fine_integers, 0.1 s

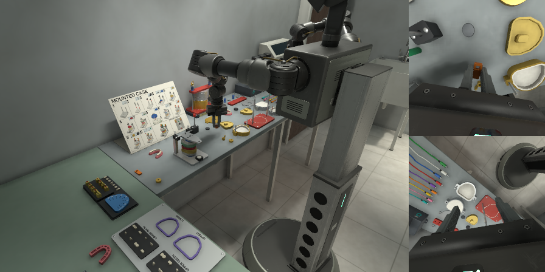R 435 -368 251, 0 0 -100, -85 53 0, 81. L 537 142 61, 0 0 -100, -47 -88 0, 17. Base. Camera -458 1040 755, 67 -55 -50, -63 -78 0
43506,-36791,25079,-15160,27492,7,8090,53686,14179,6097,-30466,7600,-50,1718,0,0,0

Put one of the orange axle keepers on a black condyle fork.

43478,-36774,25101,-15159,27491,0,8090,53227,17133,10629,-30733,6427,-44,0,1,0,1
